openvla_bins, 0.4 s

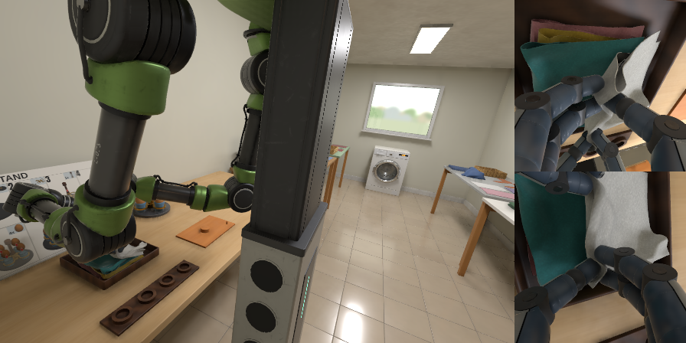R -446 242 769, -17 75 64, 46 -51 73, 0, tips 0 -8 145, 12 3 148, -12 5 146. L -522 226 800, 26 85 46, 39 -53 76, 0, tips 0 8 145, 12 -5 145, -12 -3 148. Base. Camera 1381, 11 -96 -26

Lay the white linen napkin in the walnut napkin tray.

122 140 118 137 129 125 0 128 128 128 128 128 128 128 128 128 121 140 119 135 131 125 0 128 128 128 128 128 128 128 128 128 128 128 128
